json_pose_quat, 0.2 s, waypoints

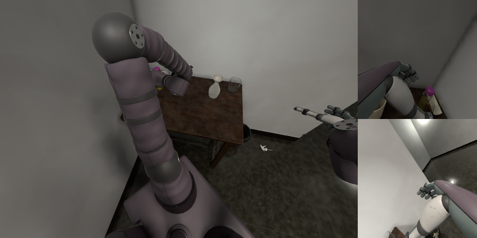R 593 -2 1030, 49 78 -38, 82 -56 -10, 114, tips 15 -24 137, 21 109 141, 4 109 141, -13 110 136, -28 111 118. L 360 651 909, 56 66 -50, 71 -70 -12, 88, tips 15 9 140, 21 -94 141, 4 -94 140, -12 -94 136, -27 -97 121. Camera 16 57 1431, 35 44 -83, 78 -62 0
{"right": {"position": [0.593, -0.002, 1.030], "rotation": [0.294, -0.747, -0.362, -0.474], "gripper": 0.114, "thumb": [0.015, -0.024, 0.137], "index": [0.021, 0.109, 0.141], "middle": [0.004, 0.109, 0.141], "ring": [-0.013, 0.110, 0.136], "little": [-0.028, 0.111, 0.118]}, "left": {"position": [0.360, 0.651, 0.909], "rotation": [0.241, -0.810, -0.307, -0.438], "gripper": 0.088, "thumb": [0.015, 0.009, 0.140], "index": [0.021, -0.094, 0.141], "middle": [0.004, -0.094, 0.140], "ring": [-0.012, -0.094, 0.136], "little": [-0.027, -0.097, 0.121]}}

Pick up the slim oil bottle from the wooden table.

{"right": {"position": [0.592, -0.002, 1.030], "rotation": [0.295, -0.746, -0.362, -0.475]}, "left": {"position": [0.361, 0.678, 0.849], "rotation": [0.354, -0.676, -0.408, -0.501], "thumb": [0.015, 0.010, 0.140], "middle": [0.004, -0.094, 0.141], "ring": [-0.013, -0.094, 0.136]}}
